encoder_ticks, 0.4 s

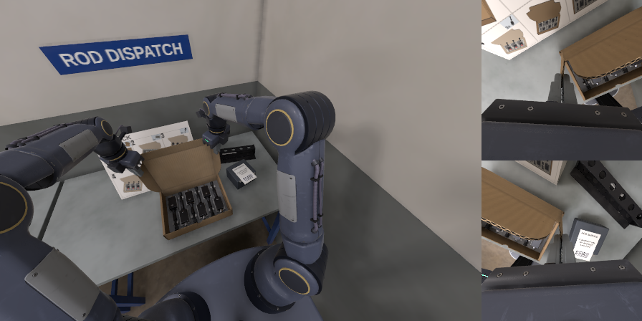R joints -29 33 -22 82 -6 63 -20, 537 -130 1102, 12 7 -99, 53 -85 0, 2. L joints -27 32 -28 82 -2 63 -30, 540 180 1101, 12 -8 -99, -55 -83 0, 2. Torso joints 577. Base. Head -23 48. Camera 45 -31 1588, 61 -26 -75, -39 -92 0
1714,2423,1797,2978,1984,2767,1818,2,1735,2407,1730,2981,2027,2767,1706,2,577,0,0,2048,1784,2596

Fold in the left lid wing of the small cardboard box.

1591,2460,1689,2983,2000,2764,2262,0,1594,2448,1597,2998,2053,2755,2145,0,576,0,0,2048,1784,2596
